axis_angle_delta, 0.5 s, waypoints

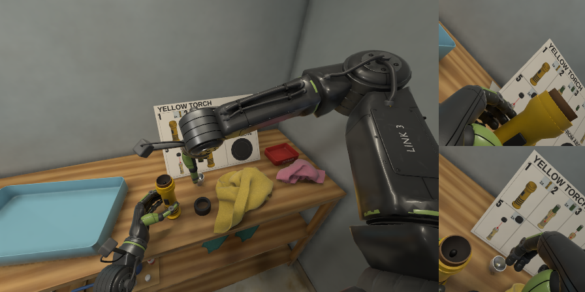R 445 -91 197, 1 0 -100, 100 -8 1, 50, tips 15 14 125, 24 79 125, 6 80 125, -10 40 66, -21 39 59. L 459 -8 93, 36 -93 0, -93 -36 0, 54, tips 15 -12 124, 21 -81 125, 4 -82 126, -12 -82 122, -27 -84 109. Base. Head -22 38. Camera 100 -34 553, 73 -29 -62, -37 -93 0

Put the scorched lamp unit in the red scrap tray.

right position: 1.9 8.2 1.4; rotation: -0.66 0.75 -0.02 0.2; gripper: 5.3; thumb: 0.0 -0.1 0.0; index: 0.0 0.1 0.0; middle: 0.0 0.0 0.0; ring: 0.0 0.0 0.1; little: 0.0 0.0 0.0
left position: 0.1 0.2 -0.1; rotation: -0.91 0.41 0.03 0.1; gripper: 5.4; thumb: 0.0 0.0 0.0; index: 0.0 0.0 0.0; middle: 0.0 0.0 0.0; ring: 0.0 0.0 0.0; little: 0.0 0.0 0.0
base: 0.0 0.0 0.0
